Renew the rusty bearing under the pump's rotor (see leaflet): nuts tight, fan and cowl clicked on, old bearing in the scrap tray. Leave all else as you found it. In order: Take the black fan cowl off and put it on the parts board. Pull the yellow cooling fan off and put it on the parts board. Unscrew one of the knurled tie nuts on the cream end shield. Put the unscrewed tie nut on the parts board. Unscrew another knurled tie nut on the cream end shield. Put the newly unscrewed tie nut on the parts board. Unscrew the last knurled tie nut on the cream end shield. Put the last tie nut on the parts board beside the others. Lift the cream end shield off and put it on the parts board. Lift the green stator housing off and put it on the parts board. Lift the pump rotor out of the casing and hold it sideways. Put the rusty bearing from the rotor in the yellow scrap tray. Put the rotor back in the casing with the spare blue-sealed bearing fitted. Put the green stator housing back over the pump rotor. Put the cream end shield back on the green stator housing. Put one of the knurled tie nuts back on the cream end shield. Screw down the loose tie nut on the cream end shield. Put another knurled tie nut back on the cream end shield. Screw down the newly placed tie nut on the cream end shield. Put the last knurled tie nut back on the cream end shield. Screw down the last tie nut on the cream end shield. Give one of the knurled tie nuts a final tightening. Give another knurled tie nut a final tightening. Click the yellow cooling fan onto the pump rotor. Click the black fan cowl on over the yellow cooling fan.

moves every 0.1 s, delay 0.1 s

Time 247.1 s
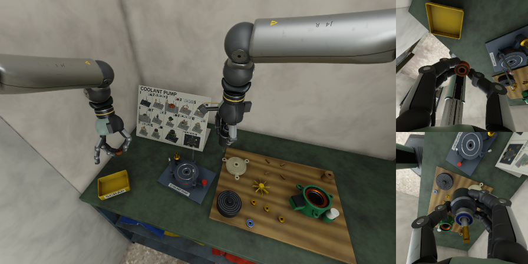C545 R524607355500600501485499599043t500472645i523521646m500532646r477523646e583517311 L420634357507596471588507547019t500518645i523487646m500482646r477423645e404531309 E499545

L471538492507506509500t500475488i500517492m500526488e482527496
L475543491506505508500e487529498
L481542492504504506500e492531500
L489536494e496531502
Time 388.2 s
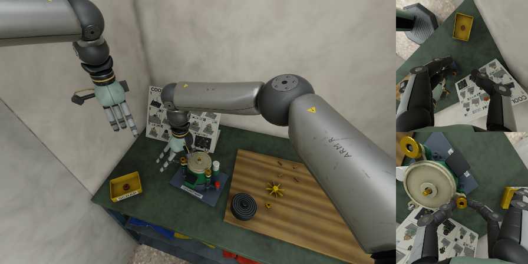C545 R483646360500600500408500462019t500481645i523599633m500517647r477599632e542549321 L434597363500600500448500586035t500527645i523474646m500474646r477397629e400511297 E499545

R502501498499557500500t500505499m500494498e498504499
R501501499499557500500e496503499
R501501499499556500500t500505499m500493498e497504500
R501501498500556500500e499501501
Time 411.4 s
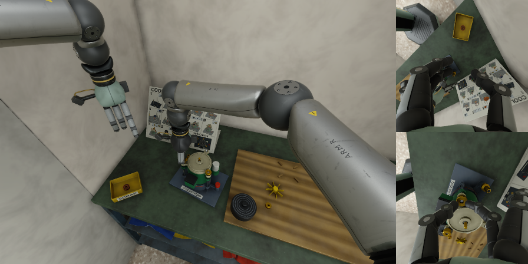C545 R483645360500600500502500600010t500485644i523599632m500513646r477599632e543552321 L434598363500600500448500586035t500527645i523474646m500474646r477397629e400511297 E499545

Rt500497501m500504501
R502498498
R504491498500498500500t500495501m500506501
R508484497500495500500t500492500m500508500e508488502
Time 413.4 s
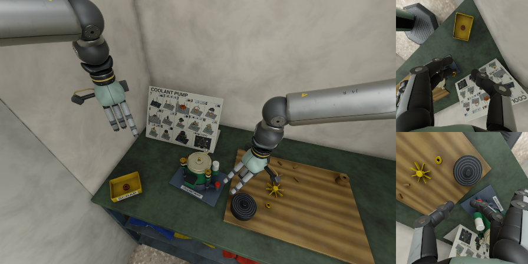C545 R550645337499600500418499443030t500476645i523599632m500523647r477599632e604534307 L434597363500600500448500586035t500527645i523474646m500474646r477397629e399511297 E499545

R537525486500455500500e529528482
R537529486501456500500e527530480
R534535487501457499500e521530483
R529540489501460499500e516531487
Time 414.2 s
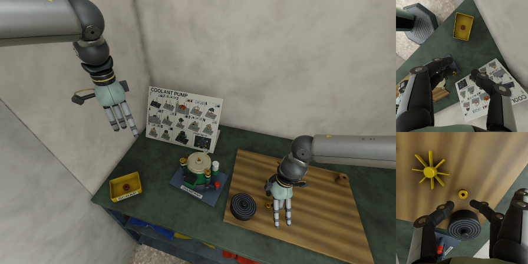C545 R574676329499600499516499401030t500475645i523599632m500523647r477599632e622558295 L433598363500600500448500586035t500527645i523474646m500474646r477397629e399511297 E499545

R500510498e496508503
R499502498
hold
hold
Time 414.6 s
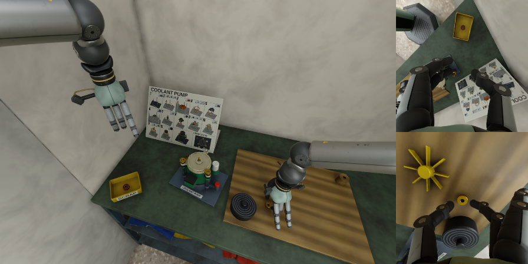C545 R574680329499600500522500402030t500475645i523599632m500523647r477599632e622562295 L434597363500600500448500586035t500527645i523474646m500474646r477397629e399511297 E499545

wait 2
R499499500
R498499500
R498499499
hold
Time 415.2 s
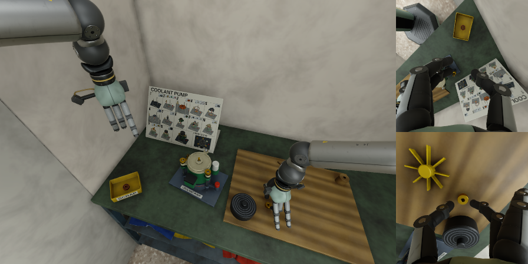C545 R574680329499600500521500402030t500475645i523599632m500523647r477599632e622562295 L433597363500600500448500586035t500527645i523474646m500474646r477397629e399511297 E499545

R499499499500499500500
hold
R500502498
R500507497
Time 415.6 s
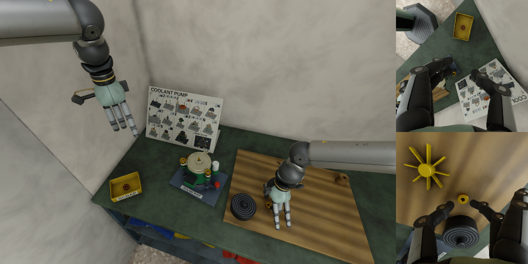C545 R574680329499600500522500402030t500475645i523599632m500523647r477599632e621562295 L433597363500600500448500586035t500527645i523474646m500474646r477397629e399511297 E499545

R500510497500500499500
R500511498
R500509499
hold
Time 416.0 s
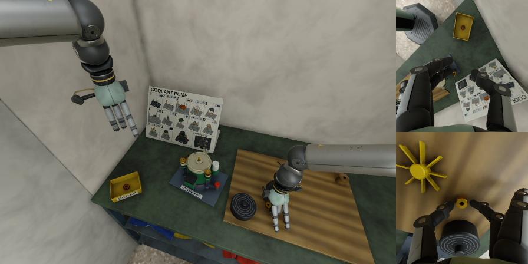C545 R574685328500600500522500403030t500475645i523599632m500523647r477599632e620564296 L433597363500600500448500586035t500527645i523474646m500474646r477397629e399511297 E499545

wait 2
Rt500503500m500497500
Rt500504500m500495500
Rt500504500
Rt500504500m500495500
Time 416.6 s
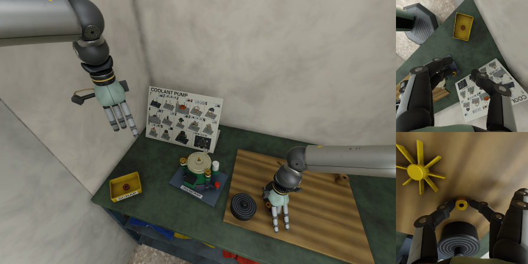C545 R574685328500600500522500403026t500477645i523599632m500521647r477599632e620565296 L433597363500600500448500586035t500527645i523474646m500474646r477397629e399511297 E499545

Rt500501500m500498500r500503497
Rt500504499i500502498m500493498r500502498
Rt500507497i500499501m500487495r500499501
Rt500509497i500495504m500486494r500496503
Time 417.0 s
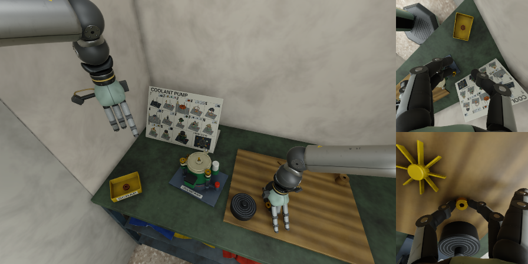C545 R574685328500600500522500403022t500479645i523599632m500519647r477599633e620565296 L433597363500600500448500586035t500527645i523474646m500474646r477397629e399511297 E499545

Rt500510497i500494505m500486495r500494505
Ri500493505r500494505
Ri500494504r500493505
Rr500496503
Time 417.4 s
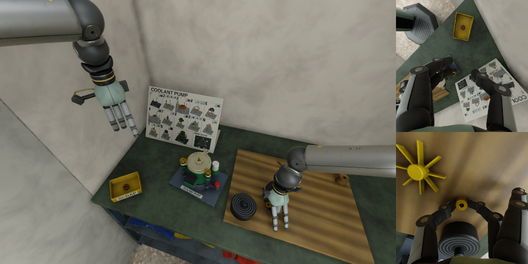C545 R574685328500600500522500403019t500480644i523593637m500517646r477594637e620565296 L433597363500600500448500586035t500527645i523474646m500474646r477397629e399511297 E499545

R500497499i500495503
R500491499i500495503
R496482501500499500500
R490474506500495500500i500496502
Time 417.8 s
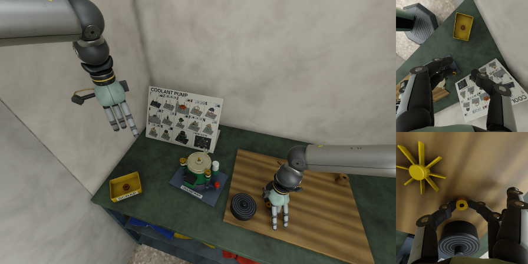C545 R574684328500600500522500402019t500480644i523587641m500517646r477589640e621564295 L433597363500600500448500586035t500527645i523474646m500474646r477397629e399511297 E499545

R481468513500491500500
R471465519500487500500i500497501r500499500e480482521
R465466523500484500500i500497501e473481526
R462468526500481500500i500496502
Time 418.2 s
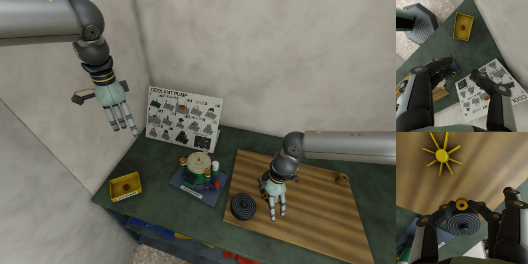C545 R566672334500600500534500406019t500480644i523583643m500517646r477589640e617558300 L433597363500600500448500586035t500527645i523474646m500474646r477397629e399511298 E499545

R462471526500479500500i500496502r500496502
R461471526500477500500r500494503
R461473526500475500500
R460475527500475500500r500495503
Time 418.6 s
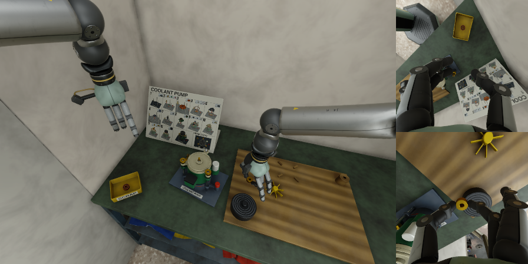C545 R550658345500600500562500421019t500480644i523579645m500517646r477585642e604550310 L434597363500600500448500586035t500527645i523474646m500474646r477397629e399511297 E499545

R460476527500476500500r500495502
R460477527500476500500
R459478528500477501500
R459479528501480500500
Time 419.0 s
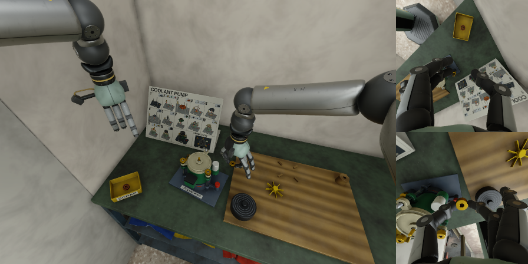C545 R532648358501600499586499450019t500480644i523578645m500517646r477579645e585544318 L434597363500600500448500586035t500527645i523474646m500474646r477397629e399511297 E499545

R461481527501483500500
R463484525500486500500
R469489521500490500500
R478496514501494501500
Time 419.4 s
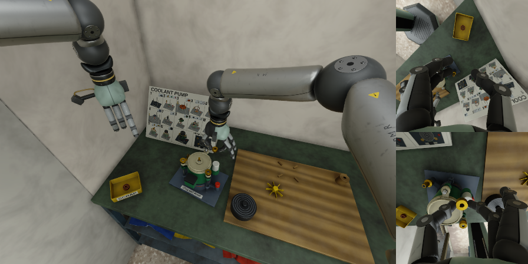C545 R515640370501600499597499475019t500480644i523578645m500517646r477578645e564540322 L434597363500600500448500586035t500527645i523474646m500474646r477397629e399511297 E499545

R488500508501497501500
R497500503
hold
hold
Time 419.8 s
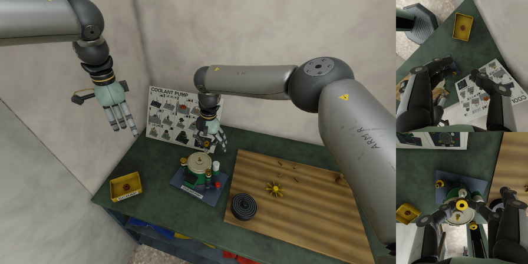C545 R508639375501600500598499481019t500480644i523578645m500517646r477578645e555541322 L434597362500600500448500586035t500527645i523474646m500474646r477397629e400511297 E499545

R501499498
hold
hold
R502499497
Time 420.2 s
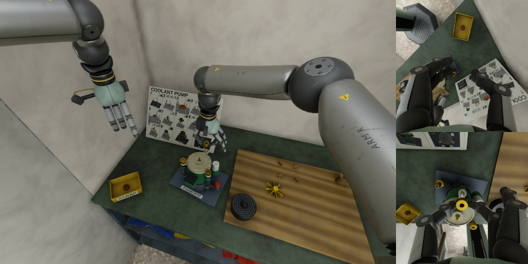C545 R508639375500600500598500480019t500480644i523578645m500517646r477578645e555541322 L434597363500600500448500586035t500527645i523474646m500474646r477397629e399511297 E499545

hold
R502499498
hold
hold
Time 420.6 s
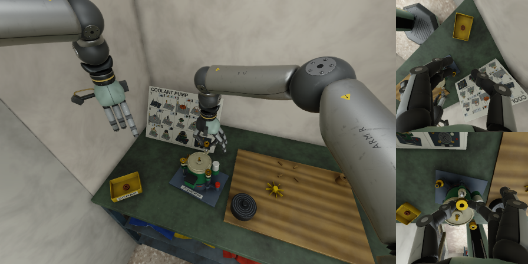C545 R508639375500600500598500480019t500480644i523578645m500517646r477578645e555541322 L434597363500600500448500586035t500527645i523474646m500474646r477397629e399511297 E499545

R501505499
R502511499
R502512498
R501510498
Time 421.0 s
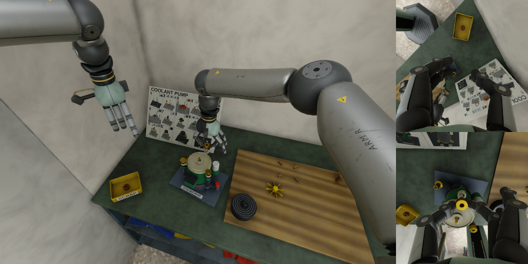C545 R509642375500600500598500480019t500480644i523578645m500517646r477578645e555543322 L434597363500600500448500586035t500527645i523474646m500474646r477397629e400511297 E499545

R501505499500500500500
hold
hold
hold
R501499498
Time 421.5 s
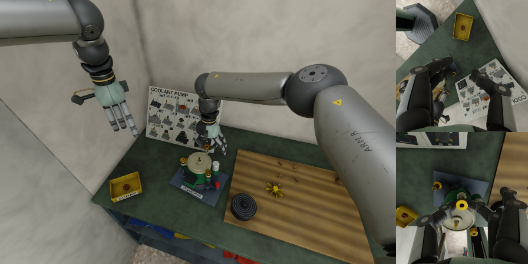C545 R509644375501600500598499480019t500480644i523578645m500517646r477578645e554545322 L434597363500600500448500586035t500527645i523474646m500474646r477397629e400511297 E499545

R500500498
R500501498
R501502498
R501503498
R502503498
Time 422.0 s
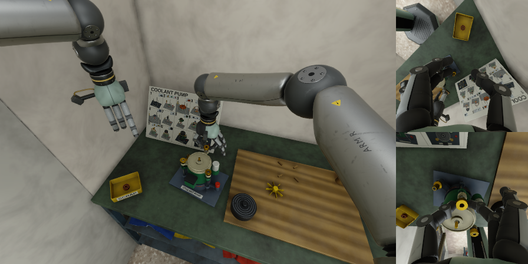C545 R508645375501600500598499480019t500480644i523578645m500517646r477578645e554545322 L434597363500600500448500586035t500527645i523474646m500474646r477397629e399511297 E499545

R501503498
R501503498
R501503498
R501499498
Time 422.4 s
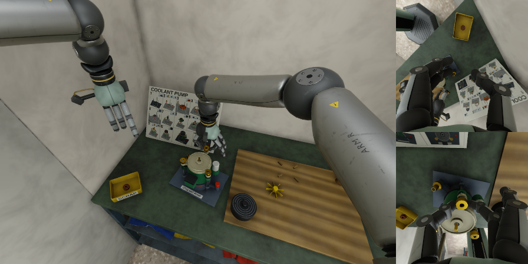C545 R508647375501600500598500480019t500481644i523578645m500517646r477578645e554546322 L434597363500600500448500586035t500527645i523474646m500474646r477397629e399511297 E499545

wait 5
Rt500508497m500487495
Rt500504499m500494498
Rt500499500m500500501
Rm500501500
Rt500499500
Rt500499500m500501499
Rt500498500m500501500
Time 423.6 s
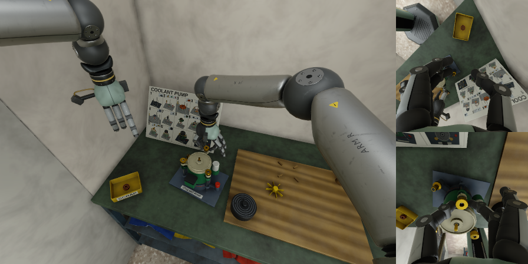C545 R508647375501600500598499481023t500479645i523578645m500519647r477578645e554546322 L434597363500600500448500586035t500527645i523474646m500474646r477397629e399511297 E499545

Rm500501500
hold
Rt500500499
R502498498t500500499i500509495m500501500r500509495
Rt500499500i500514492r500516491
R501498499t500499501i500519488m500501500r500517490
R501494499i500515490m500501500
